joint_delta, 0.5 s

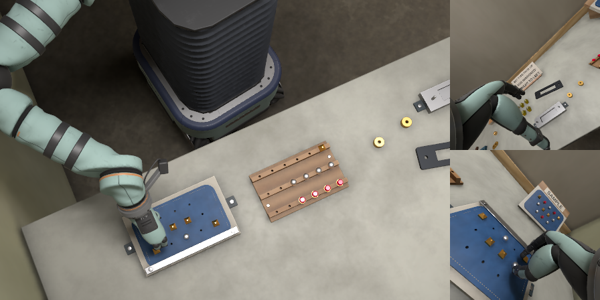R joints 41 88 -48 106 69 -56 70, 516 -421 48, 0 0 -100, 99 -16 0, 10, tips 13 23 105, 13 55 106, 6 37 62. L joints 77 82 -37 118 112 -107 88, 494 264 295, 0 0 -100, -100 0 0, 81, tips 13 10 103, 18 -89 104, 3 -90 105. Torso joints 219. Base. Camera 702 -375 1265, -21 13 -97, 54 84 0

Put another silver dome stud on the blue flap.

R595382486548493296654499t500500500i500500500m500500500 B500500500
